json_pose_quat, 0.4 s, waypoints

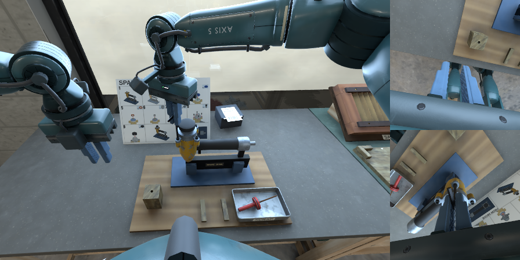R 470 31 308, -1 0 -100, 51 86 0, 4. L 365 201 288, 1 -1 -100, -1 -100 1, 19. Base. Head -3 42. Camera 112 -4 592, 74 -4 -67, -5 -100 0
{"right": {"position": [0.470, 0.031, 0.308], "rotation": [0.004, -0.267, -0.964, 0.001], "gripper": 0.004}, "left": {"position": [0.365, 0.201, 0.288], "rotation": [0.003, 1.000, -0.005, 0.006], "gripper": 0.019}, "base": [0.000, 0.000, 0.000], "head": [-0.052, 0.739]}

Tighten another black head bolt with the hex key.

{"right": {"position": [0.472, 0.033, 0.306], "rotation": [0.005, -0.641, -0.768, 0.003], "gripper": 0.000}, "left": {"position": [0.366, 0.201, 0.288], "rotation": [0.002, 1.000, -0.008, 0.006]}, "base": [-0.001, 0.000, 0.000]}
